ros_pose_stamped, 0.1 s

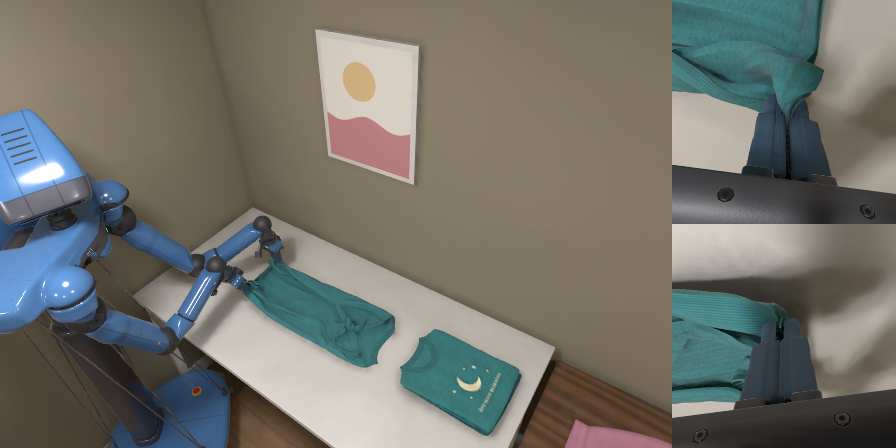R 444 200 883, 29 29 -91, -70 71 0, 4. L 587 345 882, 12 10 -99, -71 71 -2, 7. Base. Camera 761 -1166 2286, 5 77 -64, 99 -13 -8
right_pose: {position: {x: 0.4439, y: 0.1998, z: 0.8832}, orientation: {x: -0.372, y: 0.904, z: 0.081, w: 0.194}}
right_gripper: {position: 0.0039}
left_pose: {position: {x: 0.5866, y: 0.3447, z: 0.8824}, orientation: {x: -0.381, y: 0.921, z: 0.022, w: 0.075}}
left_gripper: {position: 0.0069}
base: {forward: 0.0000, left: 0.0000, turn_left: 0.000}

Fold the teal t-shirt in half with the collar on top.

right_pose: {position: {x: 0.4553, y: 0.1916, z: 0.9176}, orientation: {x: -0.370, y: 0.898, z: 0.106, w: 0.212}}
right_gripper: {position: 0.0011}
left_pose: {position: {x: 0.6003, y: 0.3368, z: 0.9158}, orientation: {x: -0.380, y: 0.917, z: 0.030, w: 0.115}}
left_gripper: {position: 0.0051}
